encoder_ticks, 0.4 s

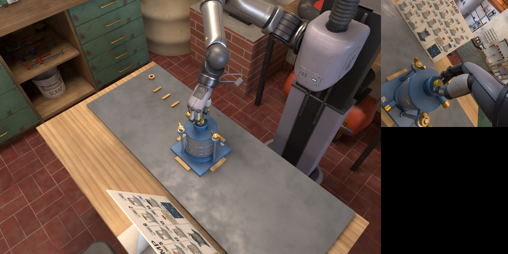R joints 134 51 51 112 -97 -52 53, 525 -133 1054, 2 0 -100, 99 17 2, 16, tips 15 23 105, 21 53 106, 5 52 106, -8 36 47. Torso joints 782. Base. Camera 937 292 1755, -41 -47 -78, -73 68 -3
3572,2631,2628,3328,945,1455,2651,16,15,23,105,21,53,106,5,52,106,-8,36,47,782,0,0,2048

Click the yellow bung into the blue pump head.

3572,2631,2629,3328,946,1454,2649,32,14,16,105,20,61,106,5,61,106,-8,35,50,782,0,0,2048
